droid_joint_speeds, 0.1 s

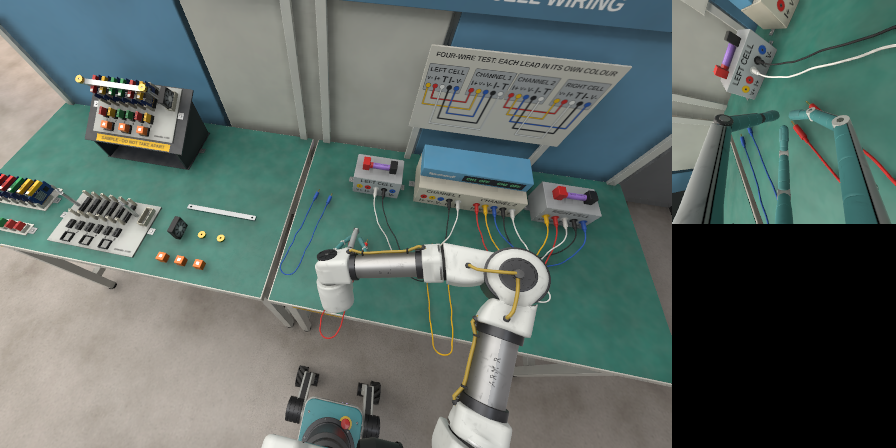R joints 121 15 -107 116 -132 88 111, 640 26 60, 81 -7 -58, -58 5 -81, 18, tips 0 -15 200, 13 8 200, -14 8 200. Torso joints 191. Base. Camera 229 8 891, 47 10 -88, 20 -98 0

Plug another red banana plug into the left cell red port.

[-0.12, -0.12, -0.02, 0.07, -0.08, 0.15, 0.19, 0.90, 0.000, 0.000, 0.000, 0.000, 0.000, 0.000, 0.000, 0.000, 0.000, 0.000, 0.000, 0.000, 0.00]
